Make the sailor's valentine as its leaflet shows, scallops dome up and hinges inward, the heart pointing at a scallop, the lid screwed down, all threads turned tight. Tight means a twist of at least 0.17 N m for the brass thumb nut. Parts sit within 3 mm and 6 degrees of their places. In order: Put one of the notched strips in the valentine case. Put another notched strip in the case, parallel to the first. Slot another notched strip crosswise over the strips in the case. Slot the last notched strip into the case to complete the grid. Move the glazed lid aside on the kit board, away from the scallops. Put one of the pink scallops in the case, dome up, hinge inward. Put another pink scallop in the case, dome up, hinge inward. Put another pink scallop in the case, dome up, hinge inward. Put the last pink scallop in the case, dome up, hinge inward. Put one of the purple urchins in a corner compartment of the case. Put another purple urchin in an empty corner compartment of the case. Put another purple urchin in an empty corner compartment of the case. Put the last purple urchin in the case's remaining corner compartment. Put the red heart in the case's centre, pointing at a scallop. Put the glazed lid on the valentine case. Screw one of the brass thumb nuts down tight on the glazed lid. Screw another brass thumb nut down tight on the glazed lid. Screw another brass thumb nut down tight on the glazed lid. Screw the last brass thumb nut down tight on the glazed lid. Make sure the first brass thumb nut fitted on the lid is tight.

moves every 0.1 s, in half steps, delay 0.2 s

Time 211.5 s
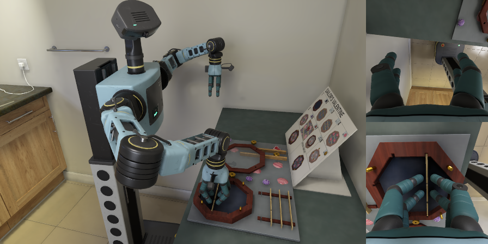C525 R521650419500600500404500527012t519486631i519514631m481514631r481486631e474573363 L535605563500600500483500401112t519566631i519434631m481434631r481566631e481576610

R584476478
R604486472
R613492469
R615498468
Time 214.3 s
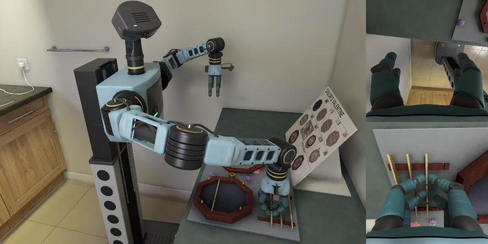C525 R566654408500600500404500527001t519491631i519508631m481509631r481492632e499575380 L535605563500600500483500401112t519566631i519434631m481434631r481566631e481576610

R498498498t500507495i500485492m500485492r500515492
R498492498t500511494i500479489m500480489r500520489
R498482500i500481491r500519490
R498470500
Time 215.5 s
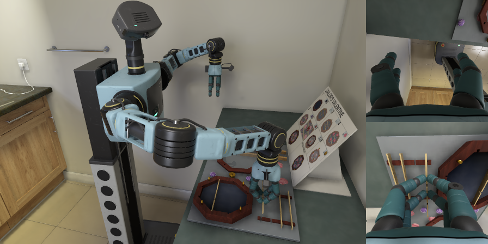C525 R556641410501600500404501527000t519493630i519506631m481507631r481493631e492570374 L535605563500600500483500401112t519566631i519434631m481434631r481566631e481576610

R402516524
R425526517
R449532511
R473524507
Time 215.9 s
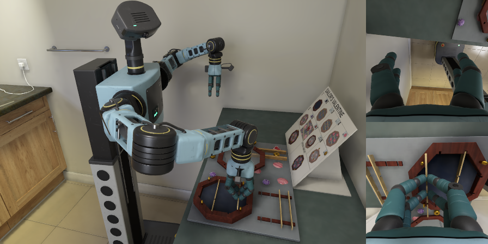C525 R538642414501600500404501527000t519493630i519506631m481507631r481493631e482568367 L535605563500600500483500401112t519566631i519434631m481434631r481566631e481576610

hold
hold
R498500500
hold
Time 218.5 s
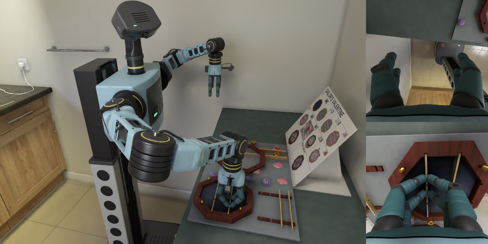C525 R534651416500600500404500528000t519492630i519507631m481508631r481492631e480572366 L535605563500600500483500401112t519566631i519434631m481434631r481566631e481576610

Ri500503500
Ri500504500m500503500r500497500
R498500500t500499501
Rt500499501
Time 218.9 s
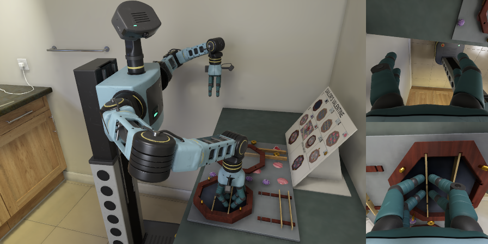C525 R534651416500600500404500528006t519488630i519511631m481511631r481489631e480572366 L535605563500600500483500401112t519566631i519434631m481434631r481566631e481576610

Rt500499500
Rt500499500r500499500
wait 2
R498490498
R500480498
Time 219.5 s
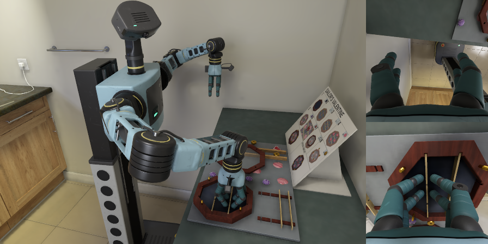C525 R534651416500600500404500528011t519486631i519514631m481513631r481486631e481572366 L535605563500600500483500401112t519566631i519434631m481434631r481566631e481576610

R516468494
R537466490
R570470481
R598478474
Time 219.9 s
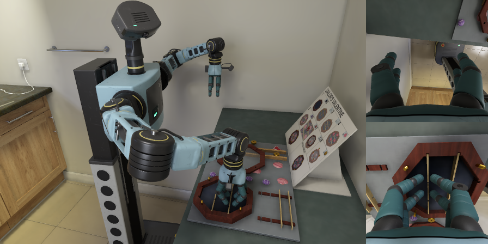C525 R535648415500600500404500527011t519486631i519514631m481514631r481486631e480571366 L535605563500600500483500401112t519566631i519434631m481434631r481566631e481576610

R618488470e567496544
R625496467500498498500e574502553
R619506468e572510557
R608512471
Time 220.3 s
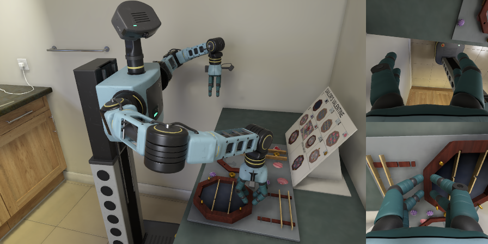C525 R552644411499600500404499527011t519486631i519514631m481514631r481486631e488570371 L535605563500600500483500401112t519566631i519434631m481434631r481566631e481576610

R582522478
R557526484
R529522491
R512512495
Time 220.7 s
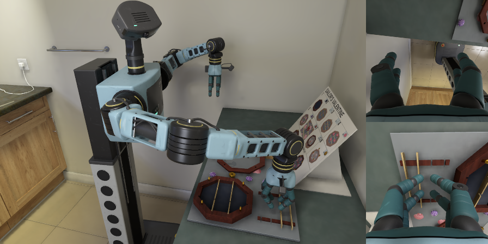C525 R570647407499600501404499527011t519486631i519514631m481514631r481486631e499572381 L535605563500600500483500401112t519566631i519434631m481434631r481566631e481576610

hold
hold
hold
R498514498
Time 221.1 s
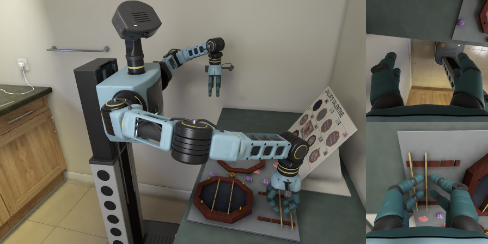C525 R573649406500600500404500527011t519486631i519514631m481514631r481486631e502575384 L535605563500600500483500401112t519566631i519434631m481434631r481566631e481576610

R500528496
R500530496
R498522498
hold
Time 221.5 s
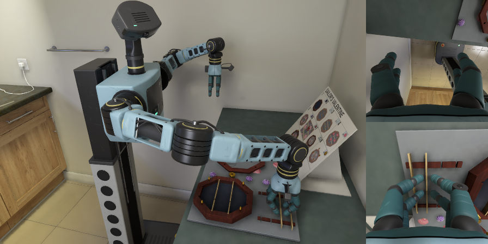C525 R573652406500600500404500527011t519486631i519514631m481514631r481486631e502575384 L535605563500600500483500401112t519566631i519434631m481434631r481566631e481576610

hold
hold
R500500498t500505500i500495500m500496500r500506500
hold
Rt500505500i500495500m500496500r500506500
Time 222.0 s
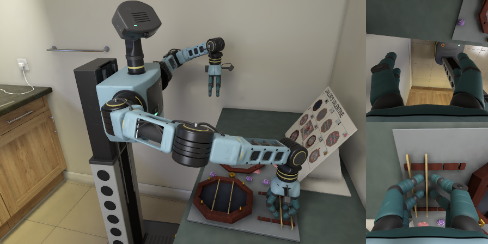C525 R573654406500600500404500527011t519486631i519514631m481514631r481486631e502577384 L535605563500600500483500401112t519566631i519434631m481434631r481566631e481576610

Rt500505500i500495500m500496500r500506499
Rt500505500i500495500m500496500
Rt500501499i500498499m500499499r500502499
Rt500505497i500491495m500492496r500509496
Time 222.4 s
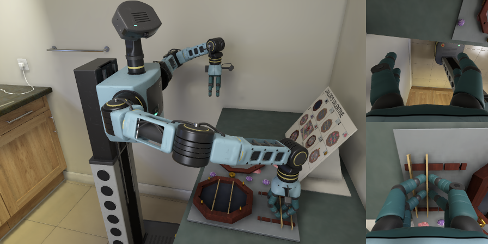C525 R573654406500600500404500527001t519492631i519509631m481510631r481492632e503577385 L535605563500600500483500401112t519566631i519434631m481434631r481566631e481576610

R498498500t500510495i500484491m500485492r500516492
R498492500t500512493i500481489m500481490r500519489
R498482500t500511494i500481490m500482491r500519490
R498470500
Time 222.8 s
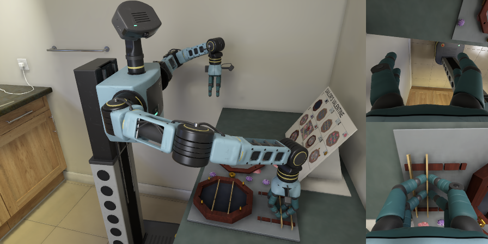C525 R573654406500600500404500527000t519493631i519508631m481508630r481494631e503577385 L535605563500600500483500401112t519566631i519434631m481434631r481566631e481576610

R496460500500496500500r500518490
R486452501500486500500
R470450505500470500500
R443454512500440500500
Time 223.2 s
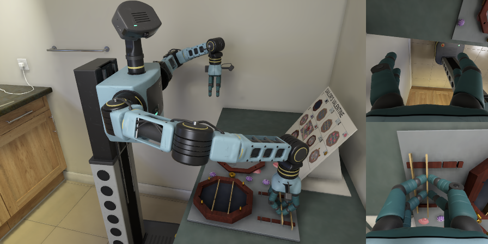C525 R573650406500600500404500526000t519494630i519507630m481508630r481494631e502575384 L535605563500600500483500401112t519566631i519434631m481434631r481566631e481576610

R417462518500412502500
R402474522500394502500
R394484523500386502500e439486452
R392494525500384502500e437488456
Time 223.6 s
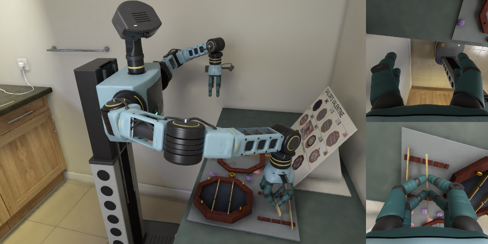C525 R566642408501600500400501497000t519494630i519507630m481508630r481494631e496571378 L535605563500600500483500401112t519566631i519434631m481434631r481566631e481576610

R392502525502382502500
R396512524502386504500
R404520522500394504500
R423528518500418502500
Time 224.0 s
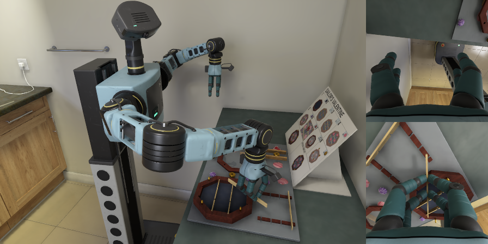C525 R548640411501600499425501434000t519494630i519507630m481508630r481494631e485569369 L535605563500600500483500401112t519566631i519434631m481434631r481566631e481577610

R447532511500444502500
R471524507502470502500
hold
R494504501
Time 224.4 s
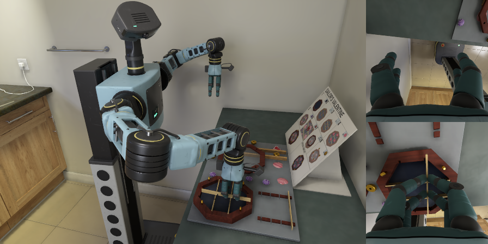C525 R534644414501600500468500405000t519494630i519507630m481508630r481494631e478571365 L535605563500600500483500401112t519566631i519434631m481434631r481566631e481577610

hold
hold
hold
R500500500500502500500
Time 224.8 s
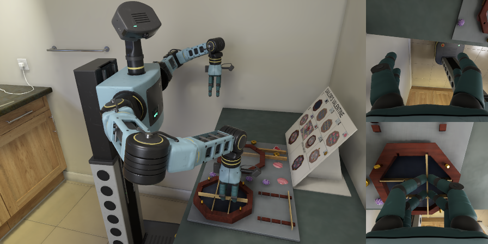C525 R532646415500600500473500404000t519494630i519507630m481508630r481494631e478572365 L535605563500600500483500401112t519566631i519434631m481434631r481566631e481577610

R500502500
R498506500
R498508500
R498508500
R498510500
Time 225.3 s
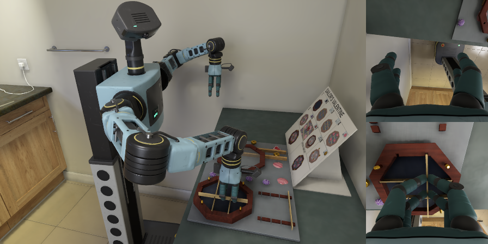C525 R533647415500600500473500404000t519494630i519507630m481508630r481494631e478572365 L535605563500600500483500401112t519566631i519434631m481434631r481566631e481577610

R498510500
R498512500
R498512500
R498512498
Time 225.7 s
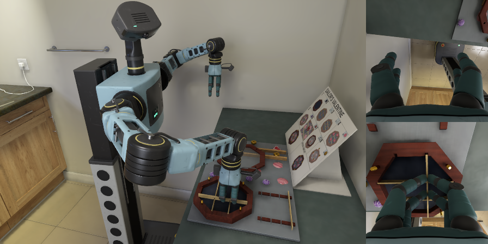C525 R532649415500600500473500404000t519494630i519507630m481508630r481494631e478573365 L535605563500600500483500401112t519566631i519434631m481434631r481566631e481577610

R498512498
hold
R498504500
hold
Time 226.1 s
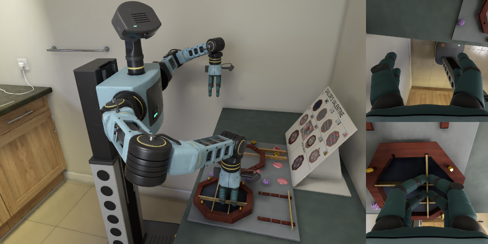C525 R533651415500600500473500404000t519494630i519507630m481508630r481494631e479573365 L535605563500600500483500401112t519566631i519434631m481434631r481566631e481577610

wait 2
Rt500505498i500490496m500491496r500509496
Rt500499500i500499500m500501500r500501500
Rt500498500i500502500m500502500r500498500
Rt500496500i500504500m500504500r500496500
Ri500504500
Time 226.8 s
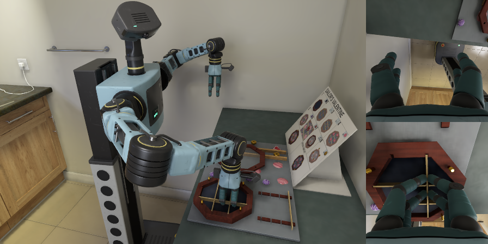C525 R533651415500600500473500404000t519493630i519508631m481509630r481493631e479574365 L535605563500600500483500401112t519566631i519434631m481434631r481566631e481577610

Ri500503500
Rt500498500i500502500r500496500
Rt500498501i500502500m500501501
Rt500498501
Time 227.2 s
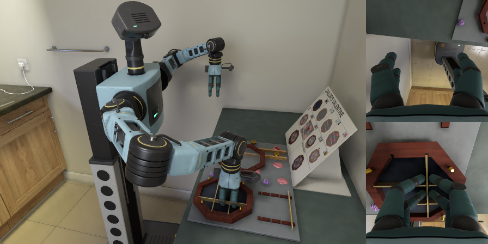C525 R533651415500600500473500404007t519489630i519512631m481512630r481490631e479574365 L535605563500600500483500401112t519566631i519434631m481434631r481566631e481577610

Rm500501500
Rt500499500m500501500r500499500
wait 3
R498490500
R500480498500504500500
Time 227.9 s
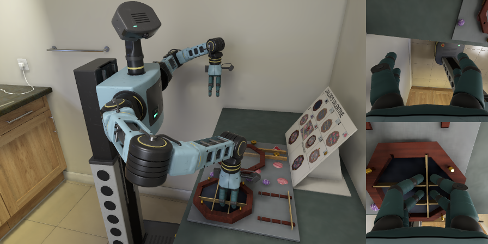C525 R533651415500600500473500404012t519486631i519514631m481514631r481486631e479574365 L535605563500600500483500401112t519566631i519434631m481434631r481566631e481577610

R516470494500516500500
R533466491498534500500e521482512
R567470483498562500500e540482522
R592474477500588500500e553486531
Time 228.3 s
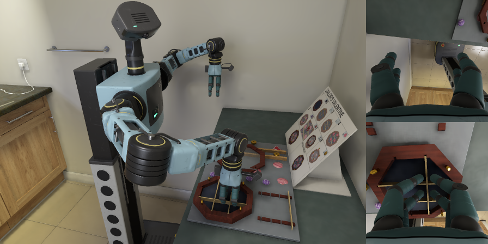C525 R534648414500600500468500405012t519486631i519514631m481514631r481486631e478573365 L535605563500600500483500401112t519566631i519434631m481434631r481566631e481577610

R610484473500606500500e564496540
R618490470500614498500e567500546
R622498470498616498500
R622502470498616498500
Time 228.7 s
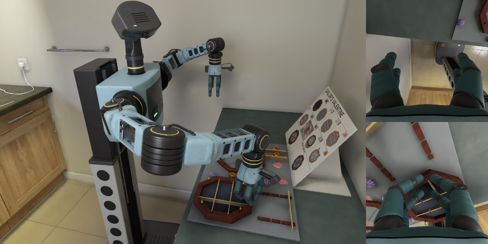C525 R550644411499600500425499434012t519486631i519514631m481514631r481486631e486570370 L535605563500600500483500401112t519566631i519434631m481434631r481566631e481576610

R612510473498610498500
R600516474498598496500
R576524480498576496500
R553528487498554496500
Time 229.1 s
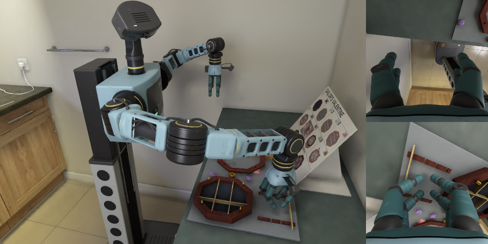C525 R571645406498600501400498495012t519486631i519514631m481514631r481486631e499572380 L535605563500600500483500401112t519566631i519434631m481434631r481566631e481576610

R527522491498530496500
hold
hold
hold
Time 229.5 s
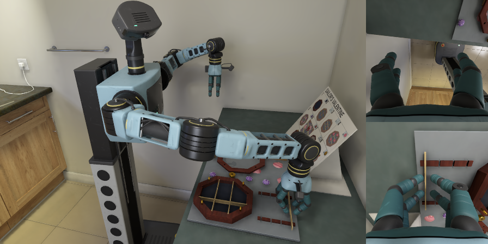C525 R580649405499600500403499526012t519486631i519514631m481514631r481486631e506577390 L535605563500600500483500401112t519566631i519434631m481434631r481566631e481577610

hold
R500514498
R502526498
R500530498
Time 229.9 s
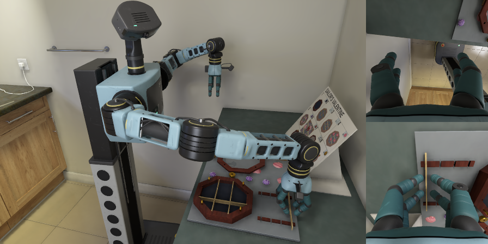C525 R580649404500600500403500526012t519486631i519514631m481514631r481486631e506577390 L535605563500600500483500401112t519566631i519434631m481434631r481566631e481576610

R500520498
R498510498
hold
hold
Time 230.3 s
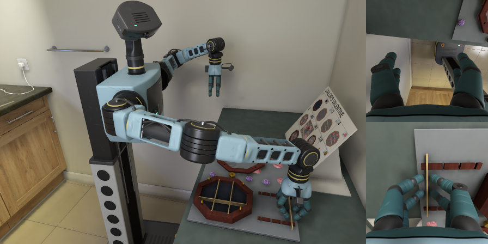C525 R580654404500600500403500526012t519486631i519514631m481514631r481486631e507579391 L535605563500600500483500401112t519566631i519434631m481434631r481566631e481576610

hold
Rt500505500i500495500m500495500r500505500
hold
Rt500505500i500495500m500495500r500505500
Rt500505500i500495500m500495500r500505500
Rt500505500i500495500m500495500r500505500
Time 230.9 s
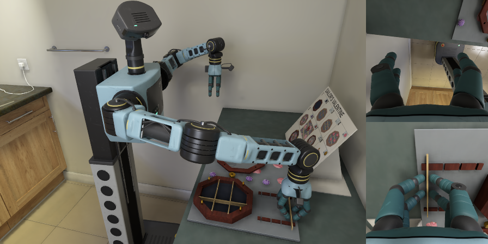C525 R581654404500600500403500526005t519490631i519511631m481511631r481489631e507580391 L535605563500600500483500401112t519566631i519434631m481434631r481566631e481576610

Rt500503499i500496498m500496498r500504498
Rt500507496i500489494m500489494r500511494
Rt500511494i500482490m500482490r500517491
R498500500t500512493i500481489m500481489r500518490
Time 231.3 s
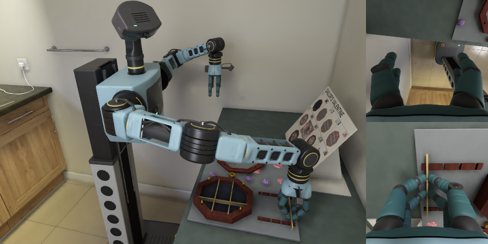C525 R581654404500600500403500526000t519493632i519509632m481508632r481492632e507579391 L535605563500600500483500401112t519566631i519434631m481434631r481566631e481576610

Rt500511494i500482490m500482490
hold
Rr500517491
hold
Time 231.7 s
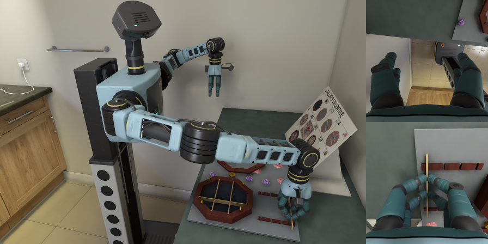C525 R581654404500600500403500526000t519494630i519507630m481507631r481494631e507580391 L535605563500600500483500401112t519566631i519434631m481434631r481566631e481576610

hold
R498490500
R498482500
R498470498
R494460501500498500500
R482454506500486500500
R465452516500470500500
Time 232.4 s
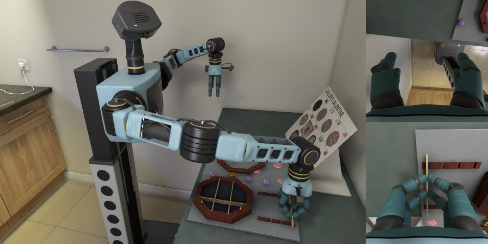C525 R581652404500600500403500526000t519494630i519507630m481507631r481493631e507578391 L535605563500600500483500401112t519566631i519434631m481434631r481566631e481576610

R437460530500440502500
R412468545502414502500e454466446
R393478557502394502500
R384486562502384502500
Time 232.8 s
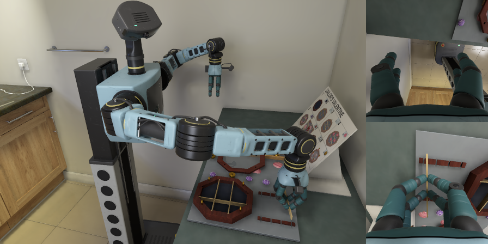C525 R576644407501600499401501511000t519494630i519507630m481507631r481493631e503573385 L535605563500600500483500401112t519566631i519434631m481434631r481566631e481576610

R380496564500380502500
R380502562500380502500
R387510559500386504500
R399516552500398504500
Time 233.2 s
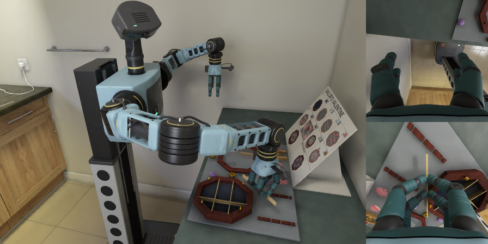C525 R557641416501600499415501448000t519494630i519507630m481507631r481493631e494569376 L535605563500600500483500401112t519566631i519434631m481434631r481566631e481576610

R422524542502422504500
R443528530502444502500e491506493
R467522515502470502500
hold
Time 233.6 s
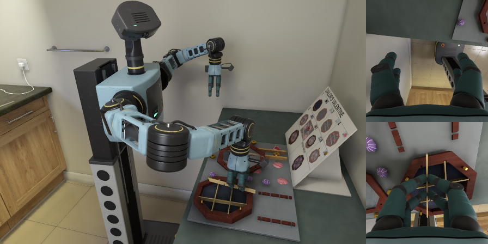C525 R540643425501600499461500408000t519494630i519507630m481507631r481493631e488570371 L535605563500600500483500401112t519566631i519434631m481434631r481566631e481576610

hold
hold
hold
hold
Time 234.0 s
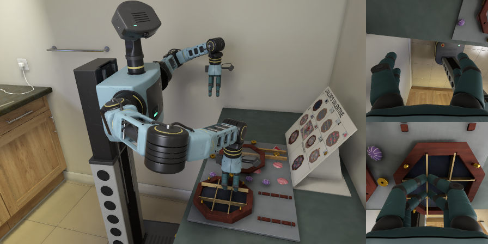C525 R536646427500600500473500404000t519494630i519507630m481507631r481493631e488570371 L535605563500600500483500401112t519566631i519434631m481434631r481566631e481576610

R500500500500498500500
R500502500
R498506500
R498508500
R498508500
R498508500
